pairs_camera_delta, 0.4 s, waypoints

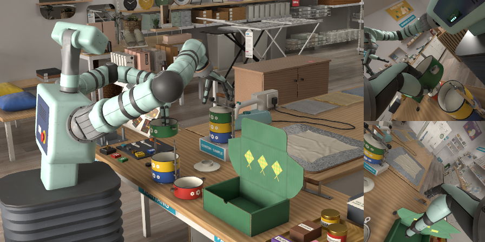R 124 -75 1779, 3 96 29, 91 -15 38, 81, tips 13 -10 103, 18 89 104, 3 90 105. L -67 14 2023, 3 100 -9, -4 9 100, 0, tips 12 -32 105, 18 -44 105, 3 -45 106. Base. Camera 812, -4 -96 -29

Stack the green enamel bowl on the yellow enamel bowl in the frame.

R: position x=-1 y=-1 z=+0 rotation rx=+0.1 ry=+0.0 rz=+0.0 | L: position x=+1 y=+38 z=+12 rotation rx=+0.0 ry=+0.1 rz=-0.6 grip=+1 thumb thumb_x=+1 thumb_y=-9 thumb_z=-3 index index_x=+0 index_y=+4 index_z=-1 middle middle_x=+0 middle_y=+3 middle_z=-2 | base forward=+1 left=+0 turn_left=+0.0
